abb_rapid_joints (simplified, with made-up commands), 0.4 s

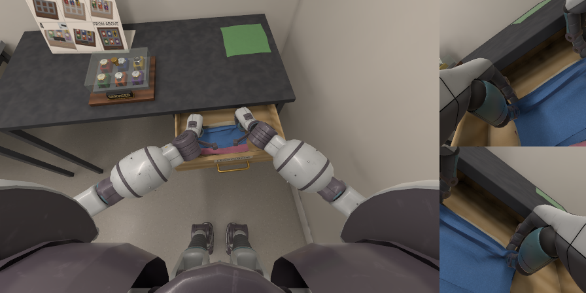R joints 14 35 -43 111 -5 -48 46, 555 -97 760, 25 6 -97, 94 23 26, 3, tips 21 48 152, 29 69 154, 6 72 154. L joints 16 36 -53 114 -19 -65 70, 521 101 762, 26 0 -97, -96 -5 -26, 1, tips 22 -50 152, 30 -71 154, 6 -71 153. Torso joints 565. Base. Head 0 66. Camera 92 0 1522, 41 0 -91, 0 -100 0
T_ROB_R: MoveAbsJ [13.9,34.8,-42.7,110.6,-5.3,-48.3,45.9], v10, fine, tool0;
T_ROB_R: g_MoveTo 2.6;
T_ROB_R: Set_thumb [21.4,47.6,151.7];
T_ROB_R: Set_index [29.5,69.5,153.5];
T_ROB_R: Set_middle [6.2,71.8,153.8];
T_ROB_L: MoveAbsJ [16.4,36.3,-52.7,114.4,-19.2,-65.0,70.5], v10, fine, tool0;
T_ROB_L: g_MoveTo 1.1;
T_ROB_L: Set_thumb [22.0,-49.9,151.7];
T_ROB_L: Set_index [29.9,-71.2,153.7];
T_ROB_L: Set_middle [6.2,-71.5,153.4];
Set_torso [564.9];
Set_base [0.0,0.0,0.0];
Set_head [0.0,65.9];

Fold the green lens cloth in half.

T_ROB_R: MoveAbsJ [12.2,34.6,-41.5,111.3,-8.7,-45.8,47.2], v20, fine, tool0;
T_ROB_R: g_MoveTo 19.2;
T_ROB_R: Set_thumb [21.4,38.1,153.6];
T_ROB_R: Set_index [29.4,77.8,154.7];
T_ROB_R: Set_middle [6.2,77.6,154.8];
T_ROB_L: MoveAbsJ [15.4,36.1,-52.3,114.9,-23.0,-64.4,72.0], v30, fine, tool0;
T_ROB_L: g_MoveTo 18.4;
T_ROB_L: Set_thumb [21.2,-38.1,153.1];
T_ROB_L: Set_index [29.9,-77.3,154.6];
T_ROB_L: Set_middle [6.2,-77.5,154.7];
Set_base [-0.1,0.0,0.0];
Set_head [-0.2,65.9];
